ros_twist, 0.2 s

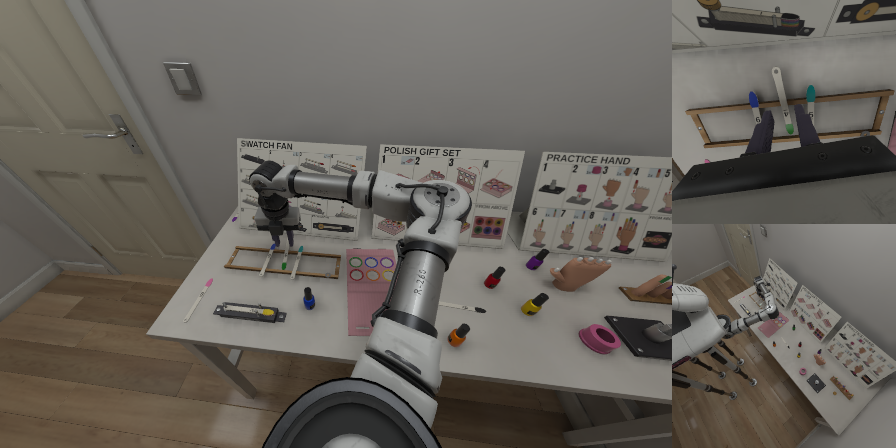R 687 237 55, 6 1 -100, 16 -99 0, 30. Base. Camera 253 13 545, 73 11 -67, 15 -99 0

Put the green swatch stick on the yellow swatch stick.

twist: {linear: {x: 0.001, y: 0.001, z: -0.069}, angular: {x: 0.06, y: -0.38, z: -0.08}}
gripper: {position: 0.019}
cmd_vel: {linear: {x: 0.000, y: 0.000}, angular: {z: 0.00}}
